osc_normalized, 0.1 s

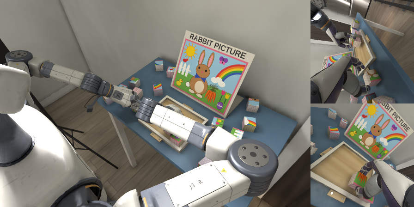R 479 -33 922, 0 0 -100, 100 0 0, 40, tips 15 19 124, 24 74 125, 7 74 125, -10 43 56, -22 41 51. L 462 178 916, 58 10 -81, -17 98 0, 54, tips 15 -12 124, 24 -81 125, 6 -81 125, -10 -40 66, -21 -39 59. Base. Camera 127 -376 1588, 44 52 -73, 69 -72 -10

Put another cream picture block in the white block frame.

[-0.015, -0.019, -0.019, -0.017, 0.009, 0.001, 0.48, 0.000, 0.000, 0.000, 0.000, 0.000, 0.000, 0.000, 0.000, 0.000, 0.000, 0.000, 0.000, 0.000, 0.000, 0.000, -0.002, 0.006, -0.013, 0.000, 0.000, 0.000, -0.14, 0.000, 0.000, 0.000, 0.000, 0.000, 0.000, 0.000, 0.000, 0.000, 0.000, 0.000, 0.000, 0.000, 0.000, 0.000, 0.000, 0.000, 0.000]
